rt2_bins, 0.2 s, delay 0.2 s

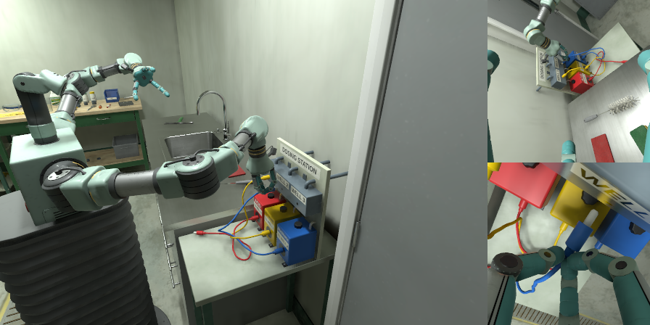R 602 -373 1080, 17 -4 -98, -26 -97 0, 0, tips 0 -14 145, 4 5 142, -2 2 146. L 446 197 1391, 2 -93 -38, -89 16 -43, 142, tips 0 82 147, 71 -41 147, -71 -41 147. Base. Camera 51 -1006 1580, 54 73 -42, 80 -60 -2

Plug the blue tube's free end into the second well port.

0 128 128 128 128 128 128 207 128 128 128 128 128 128 128 128 128 128 128 128 128 128 128 0 128 128 128 128 128 128 128 128 128 128 128 128
